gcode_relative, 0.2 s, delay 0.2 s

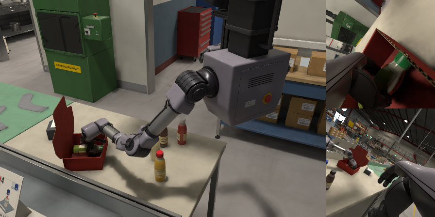R 533 -226 401, 8 44 -89, 34 83 44, 60, tips 15 9 124, 24 84 125, 5 84 125, -14 84 122, -36 85 110. L 542 553 32, 15 32 -93, -90 43 0, 46, tips 16 -17 124, 23 -77 125, 5 -79 125, -13 -76 122, -33 -72 109. Base. Camera -730 755 966, 77 -41 -49, -48 -88 -1

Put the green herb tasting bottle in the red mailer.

T1 G91 G1 X0.0 Y0.0 Z0.0 A0.0 B0.0 C0.0 S59.8
T2 G91 G1 X0.0 Y0.2 Z1.1 A0.0 B0.0 C0.0 S45.7
T2 M100 (thumb) -1.7 31.9 8.9
T2 M100 (index) 1.0 -18.7 3.6
T2 M100 (middle) 0.0 -10.8 1.8
T2 M100 (ring) 0.0 -4.9 0.1
